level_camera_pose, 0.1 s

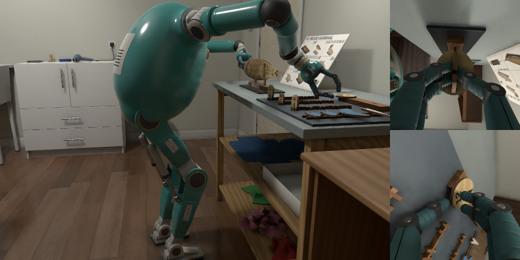R 528 174 1277, 69 65 -33, 58 -76 -28, 16, tips 0 -17 145, 12 16 147, -12 16 147. L 297 112 1896, 14 46 -88, 99 -1 15, 0, tips 0 8 145, 12 -9 146, -12 -9 146. Base. Camera 1017, 0 24 97, 100 1 0
R632543569569565467558424472016t500500500i500500500m500500500 L574528724514546412599499515000t500500500i500500500m500500500 B500500500

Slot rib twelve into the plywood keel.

R633545569569565467559424472016 Lt500480489i500517491m500518491
